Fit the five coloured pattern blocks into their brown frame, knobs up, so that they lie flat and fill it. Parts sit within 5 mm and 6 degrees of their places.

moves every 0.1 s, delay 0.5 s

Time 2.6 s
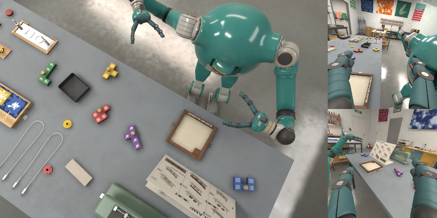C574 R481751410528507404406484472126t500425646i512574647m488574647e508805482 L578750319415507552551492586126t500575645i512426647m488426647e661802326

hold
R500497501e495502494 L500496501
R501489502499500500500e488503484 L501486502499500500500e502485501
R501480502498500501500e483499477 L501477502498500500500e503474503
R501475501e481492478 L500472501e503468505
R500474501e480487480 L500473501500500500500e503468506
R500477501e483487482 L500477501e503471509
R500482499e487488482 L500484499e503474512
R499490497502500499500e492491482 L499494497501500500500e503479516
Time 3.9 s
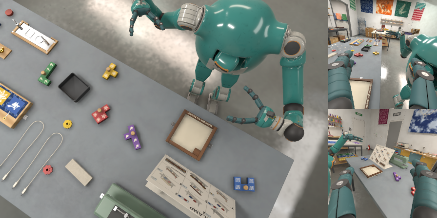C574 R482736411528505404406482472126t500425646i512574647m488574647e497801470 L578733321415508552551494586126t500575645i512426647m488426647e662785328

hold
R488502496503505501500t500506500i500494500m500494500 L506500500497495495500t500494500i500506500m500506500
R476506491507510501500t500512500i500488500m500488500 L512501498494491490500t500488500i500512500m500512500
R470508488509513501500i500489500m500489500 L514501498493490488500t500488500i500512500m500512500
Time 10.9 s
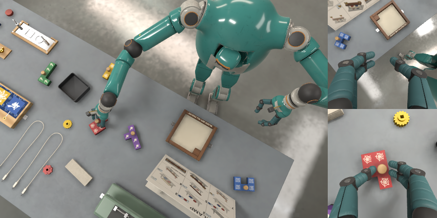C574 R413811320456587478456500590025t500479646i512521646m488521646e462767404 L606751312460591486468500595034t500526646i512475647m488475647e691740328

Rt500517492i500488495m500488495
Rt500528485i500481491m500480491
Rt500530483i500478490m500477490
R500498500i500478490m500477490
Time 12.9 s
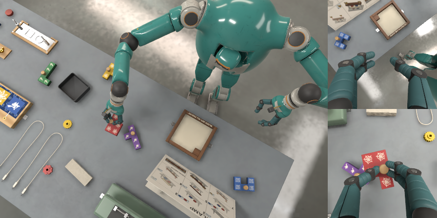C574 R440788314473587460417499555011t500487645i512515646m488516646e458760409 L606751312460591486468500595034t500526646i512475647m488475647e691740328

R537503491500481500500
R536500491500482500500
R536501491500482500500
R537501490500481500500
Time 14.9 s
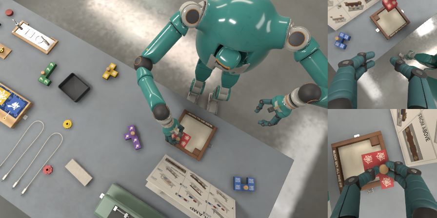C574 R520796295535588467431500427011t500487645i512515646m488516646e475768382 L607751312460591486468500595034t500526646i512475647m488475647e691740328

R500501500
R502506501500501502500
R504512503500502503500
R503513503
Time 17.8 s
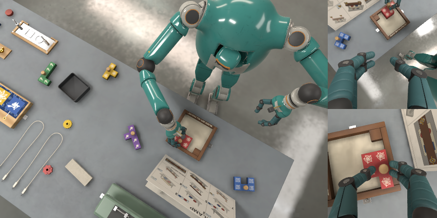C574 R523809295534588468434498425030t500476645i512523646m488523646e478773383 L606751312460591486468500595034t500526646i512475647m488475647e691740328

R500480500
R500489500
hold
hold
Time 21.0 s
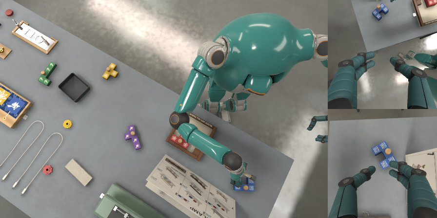C574 R593792250539589474447499415030t500476645i512523646m488523646e519767312 L664751293467591473437500578034t500526646i512475647m488475647e738740338

R507499504500518500500e514505497
R507499503501518500500
R508499503501519500500e513496493
R508501503501519500500e508488490
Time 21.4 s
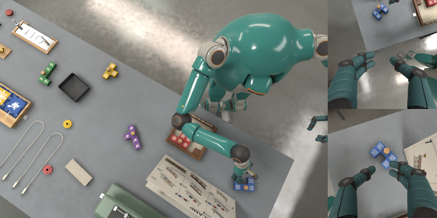C574 R596792251529589465425499434030t500476645i512523646m488523646e521769311 L664751293467591473437500578034t500526646i512475647m488475647e738740338

R508500503500518500500e506483488
R508500502500518500500e508481488
R508500502501519500500e510480488
R508499501501519499500e512479488
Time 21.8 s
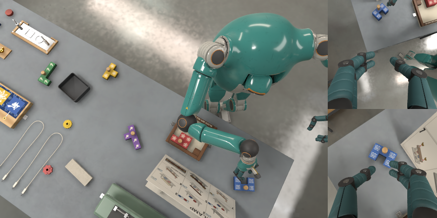C574 R599791253520589459411499455030t500476645i512523646m488523646e528771310 L664751293467591473437501578034t500526646i512475647m488475647e738740338

R509501501501519499500e514480489
R509501500501518500500e516479489
R508500499501518500500e517478490
R507501497501519499500e517479491
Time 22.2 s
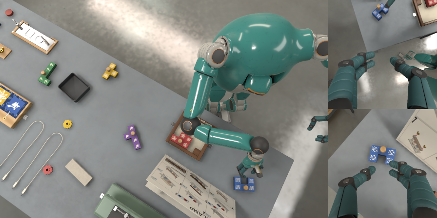C574 R602792254507589456402499481030t500476645i512523646m488523646e531765305 L664751293467591473437500578034t500526646i512475647m488475647e738740338

R507500496500519499500e518480492
R506501495500518500500e519485493
R505501494501518500500e520486495
R504502493501519499500e520490497
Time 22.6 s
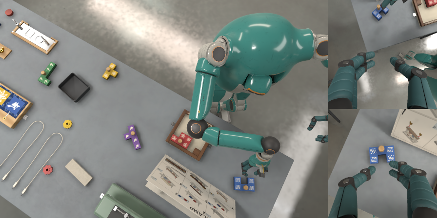C574 R605792254495590456401499510030t500476645i512523646m488523646e538755300 L664751293467591473437500578034t500526646i512475647m488475647e738740338

R503500492500519499500e520494498
R502502493500518500500e518493498
R501501493500518500500e518491498
R500500492500517499500
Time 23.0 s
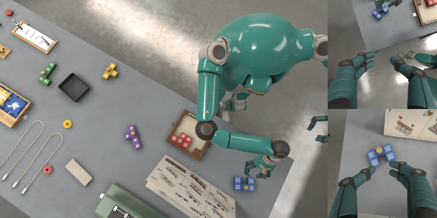C574 R608792252482590461409499541030t500476645i512523646m488523646e545747297 L664751293467591473437500578034t500526646i512475647m488475647e738740338

R498502491500515499500
R493506480500509500500
R489510471500503500500
R491515476
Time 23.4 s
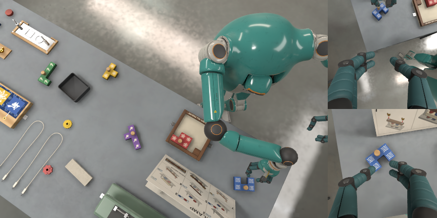C574 R609793249472590468424500565030t500476645i512523646m488523646e554743295 L664751293467591473437500578034t500526646i512475647m488475647e738740338

R494518486
R497512494
hold
R500500500
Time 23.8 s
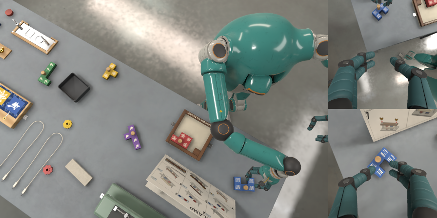C574 R607795242467591474437500578030t500476645i512523646m488523646e561742296 L664751293467591473437500578034t500526646i512475647m488475647e738740338

hold
R500502500t500498500i500502500m500502500
R499512500
R498522499500501500500
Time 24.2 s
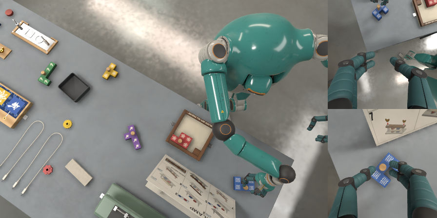C574 R605800237467591474437500578030t500476645i512523646m488523646e563744296 L664751293467591473437500578034t500526646i512475647m488475647e738740338

R498523499
R499518500
R501511501
hold
hold
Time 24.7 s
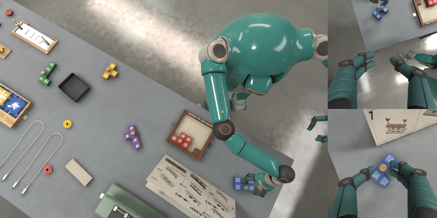C574 R605802237467591473437500578032t500475645i512524646m488524646e563745296 L664751293467591473437500578034t500526646i512475647m488475647e738740338

hold
Rt500504500i500496500m500496500
Rt500505500i500495500
Rm500496500
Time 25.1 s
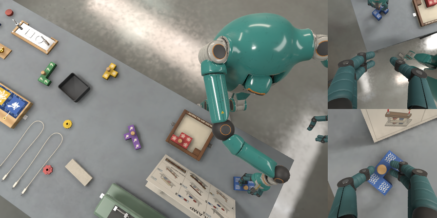C574 R604810237467591474438500578034t500474645i512525646m488525646e564749297 L664751293467591473437500578034t500526646i512475647m488475647e738740338

Rt500505500i500495500m500496500
Rt500505500i500495500m500496500
Rt500505500i500495500m500496500
Rt500499500i500495500m500496500
Rt500498500i500495500m500496500
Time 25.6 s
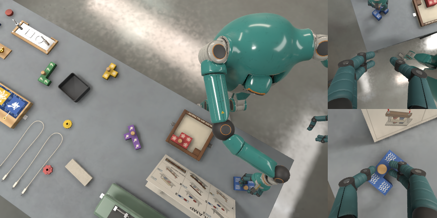C574 R604810237467591474438500578029t500477645i512523646m488523646e564749297 L664751293467591473437500578034t500526646i512475647m488475647e738740338

Ri500495500m500496500
Ri500495500m500495500
Ri500495500m500495500
Ri500500499m500495500
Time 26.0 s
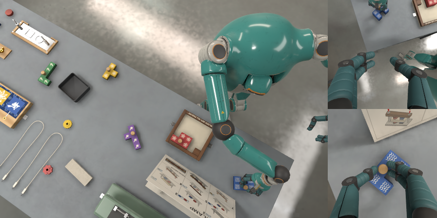C574 R604810237467591474438500578017t500483645i512517647m488518646e564749297 L664751293467591473437500578034t500526646i512475647m488475647e738740338

Rt500507498i500496498m500497498
Rt500519492i500488494m500489494
Rt500529485i500479490m500481490
Rt500529484i500478489m500479489
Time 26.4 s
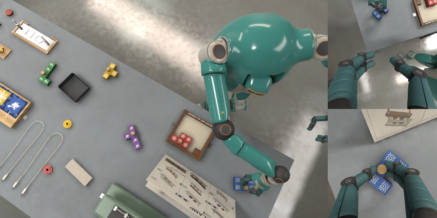C574 R604810237467591474438500578016t500480646i512512647m488514647e564749297 L664751293467591473437500578034t500526646i512475647m488475647e738740338

R500498500t500528486m500479490
R500487500t500527486
R500475499i500478489
R500467500
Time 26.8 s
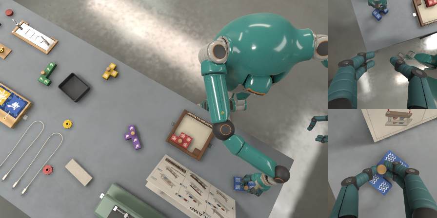C574 R604810237467591474438500578012t500482645i512511646m488512646e564749297 L664751293467591473437500578034t500526646i512475647m488475647e738740338

R500465501
R500469500
R500477500
R500488500
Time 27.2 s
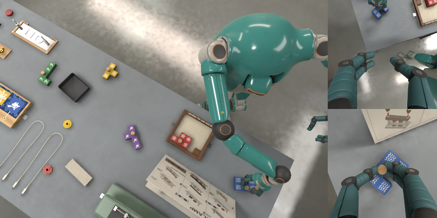C574 R604807236467591474438500578011t500483644i512511646m488512646e563748297 L664751293467591473437500578034t500526646i512475647m488475647e738740338

hold
hold
R500500500
hold
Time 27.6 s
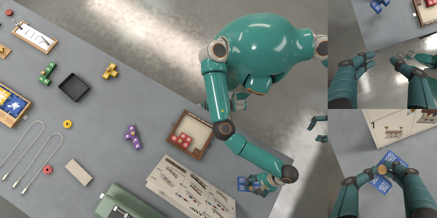C574 R604793237467591474438500578011t500483644i512511646m488512646e562740295 L664751293467591473437500578034t500526646i512475647m488475647e738740338

B498499501
B494496506
B488491513
B481485520
B475481526
B470477532
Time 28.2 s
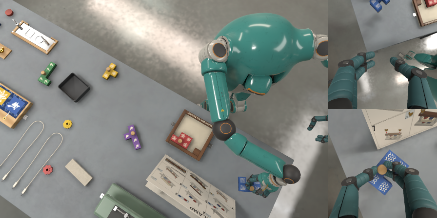C574 R604791237467591474438500578011t500483644i512511646m488512646e562738295 L664751293467591473437500578034t500526646i512475647m488475647e738740338

B466473538
B462469543
B458467546
B455464549
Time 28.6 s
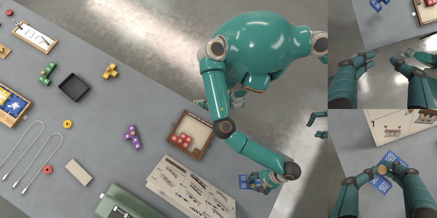C574 R606791241468591473435500576011t500483644i512511646m488512646e561738298 L663751299468591472435500576034t500526646i512475647m488475647e735740347

B453462552
B452461553
B453461553
B452461553
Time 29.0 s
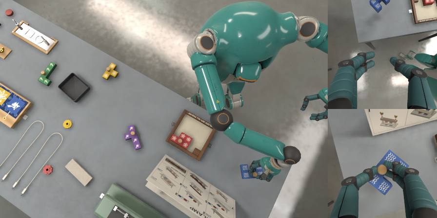C574 R610791255471591469427500568011t500483644i512511646m488512646e559738306 L660751320471591469426500568034t500526646i512475647m488475647e726740375

B453462552
B455464550
B458466547
B461469543
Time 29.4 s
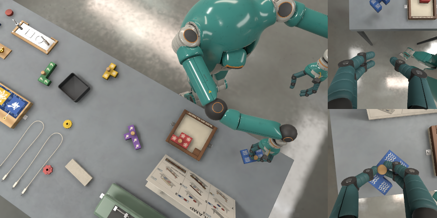C574 R612791275476591465417500556011t500483644i512511646m488512646e554738318 L652751347477591465417500555034t500526646i512475647m488475647e709740411

B465472538
B470476533
Rt500526487m500478489 B476481527
B481485521
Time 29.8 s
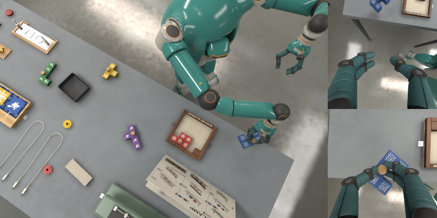C574 R612791295482591462409500542011t500483644i512511646m488512646e547738328 L639751372483591461409500541034t500526646i512475647m488475647e685740445

B487490514
B493495508
hold
hold
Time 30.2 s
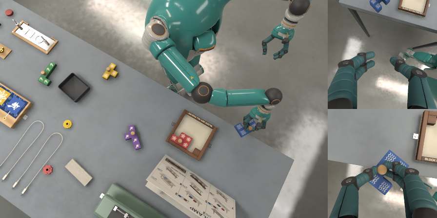C574 R609791310487591460405500531011t500483644i512511646m488512646e541738335 L626751390488591460405501530034t500526646i512475647m488475647e664740468

hold
hold
hold
hold
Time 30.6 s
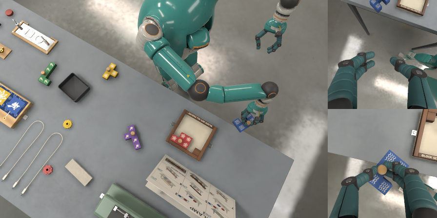C574 R607791315489591459403500526011t500483644i512511646m488512646e539738337 L621751396490591459403501526034t500526646i512475647m488475647e655740476

hold
R495498494500493500500
R489495489500486500500
R486494485500483500500
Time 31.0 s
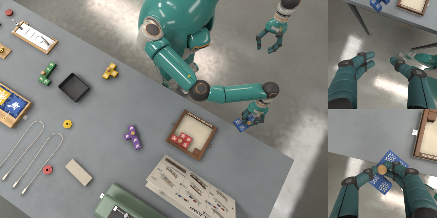C574 R608791315489591459403500526011t500483644i512511646m488512646e539738337 L622751396490591459403500526034t500526646i512475647m488475647e655740476

R485493485501482500500
R485494485501481501500
R484494485500481501500
R483494486500482500500
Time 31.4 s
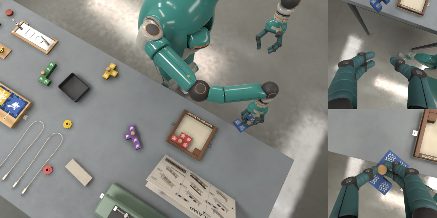C574 R607791314491591459402500522011t500483644i512511646m488512646e537738336 L622751396489591459403500526034t500526646i512475647m488475647e655740476

R482495487501482500500
R481496489501481501500
R481496489500481501500
R480497491500482500500
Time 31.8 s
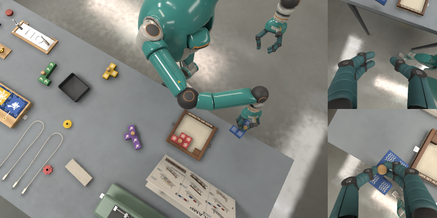C574 R601788308502591459400500495011t500483644i512511646m488512646e525737327 L622751396490591459403500526034t500526646i512475647m488475647e655740476

R479497493500482500500
R478498494500481501500
R479498495500481501500
R479498496501482500500
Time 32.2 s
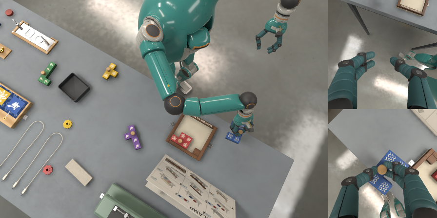C574 R593786302513591461406499467011t500483644i512511646m488512646e511735321 L622751396490591459403500526034t500526646i512475647m488475647e655740476

R478498497501482500500
R477499499500481501500
R478499500499481501500
R479500502500481500500
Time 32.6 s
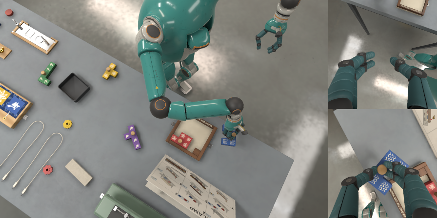C574 R585785299522591466419498441011t500483644i512511646m488512646e496734317 L622751396490591459403500526034t500526646i512475647m488475647e655740476

R479500503500481500500
R479501505500481501500
R479502507500482501500
R480502508500481501500
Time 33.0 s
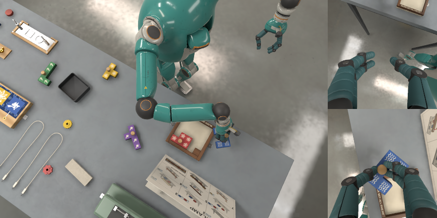C574 R576784297530592473436498423011t500483644i512511646m488512646e482733316 L622751396489591459403500526034t500526646i512475647m488475647e655740476

R481503509500481501500
R482505510500481500500
R483506510499482500500
R485509510499482501500
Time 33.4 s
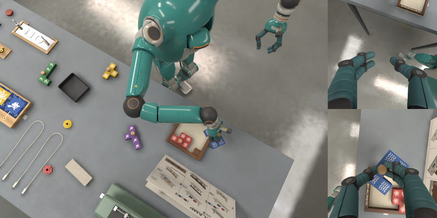C574 R566785299536592484464498407011t500483644i512511646m488512646e470731318 L622751396490591459403500526034t500526646i512475647m488475647e655740476

R486512509500482501500
R489515507500487501500
R493515504500492500500
R497510503500496500500
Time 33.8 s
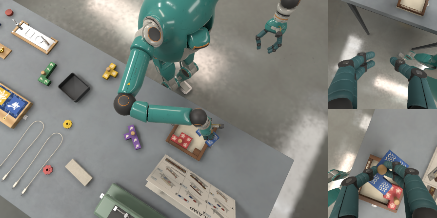C574 R558786303538592493489498401011t500483644i512511646m488512646e461730320 L622751396490591459403500526034t500526646i512475647m488475647e655740476

hold
hold
R499510500
R498519501
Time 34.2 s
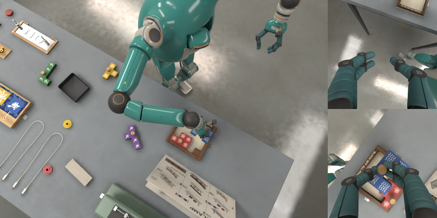C574 R551791307538592503516497401011t500483644i512511646m488512646e456731322 L622751396490591459403500526034t500526646i512475647m488475647e655740476

R498521501
R499516500
R500513499
R500511500
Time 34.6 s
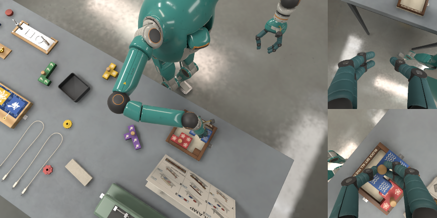C574 R550794308538592505520497402011t500483644i512511646m488512646e455732322 L622751396490591459403500526034t500526646i512475647m488475647e655740476

R500510500
R499510500
R499508500
R500506499
